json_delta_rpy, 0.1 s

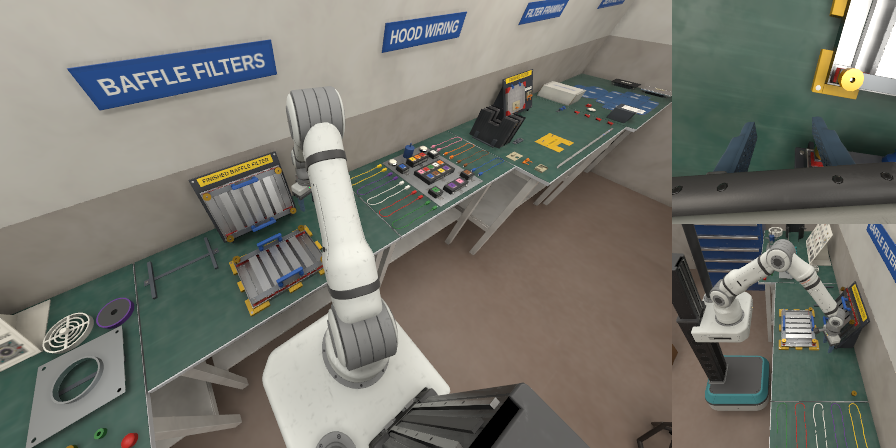R 606 -170 99, -1 1 -100, -26 97 1, 58. Base. Camera -12 107 769, 53 -36 -77, -56 -83 0

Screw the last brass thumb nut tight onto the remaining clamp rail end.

{"arm": {"position": {"x": 7.0, "y": -22.6, "z": 0.6}, "rotation": {"roll": 0.0, "pitch": -0.4, "yaw": 3.6}}}
